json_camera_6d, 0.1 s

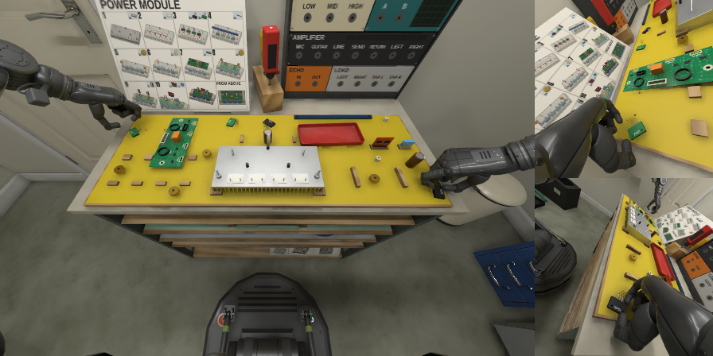R 432 25 462, 0 54 84, -95 -25 16, 8, tips 18 31 106, 18 63 107, 6 43 69, -10 40 61, -21 40 56. L -431 -165 551, 0 54 84, -78 53 -34, 18, tips 17 -24 106, 17 -71 108, 6 -44 74, -10 -40 66, -21 -39 60. Base. Head 0 45. Camera 411, 0 -54 -84
{"right": {"position": [0.432, 0.025, 0.462], "rotation": [-0.301, 0.806, -0.510, -0.953, -0.252, 0.165], "gripper": 0.008, "thumb": [0.018, 0.031, 0.106], "index": [0.018, 0.063, 0.107], "middle": [0.006, 0.043, 0.069], "ring": [-0.010, 0.040, 0.061], "little": [-0.021, 0.040, 0.056]}, "left": {"position": [-0.431, -0.165, 0.551], "rotation": [0.630, 0.653, -0.420, -0.776, 0.531, -0.340], "gripper": 0.018, "thumb": [0.017, -0.024, 0.106], "index": [0.017, -0.071, 0.108], "middle": [0.006, -0.044, 0.074], "ring": [-0.010, -0.040, 0.066], "little": [-0.021, -0.039, 0.060]}, "base": [0.000, 0.000, 0.000], "head": [0.000, 0.785]}

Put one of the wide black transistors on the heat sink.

{"right": {"position": [0.433, 0.016, 0.447], "rotation": [-0.301, 0.806, -0.509, -0.954, -0.253, 0.164], "gripper": 0.000, "thumb": [0.019, 0.036, 0.104], "index": [0.019, 0.056, 0.105], "middle": [0.006, 0.043, 0.066], "ring": [-0.010, 0.040, 0.058], "little": [-0.021, 0.040, 0.054]}, "left": {"position": [-0.431, -0.165, 0.550], "rotation": [0.631, 0.653, -0.420, -0.776, 0.531, -0.340], "gripper": 0.018, "thumb": [0.017, -0.024, 0.106], "index": [0.016, -0.071, 0.108], "middle": [0.006, -0.044, 0.074], "ring": [-0.010, -0.040, 0.066], "little": [-0.021, -0.039, 0.060]}, "base": [0.000, 0.000, 0.000], "head": [-0.001, 0.785]}
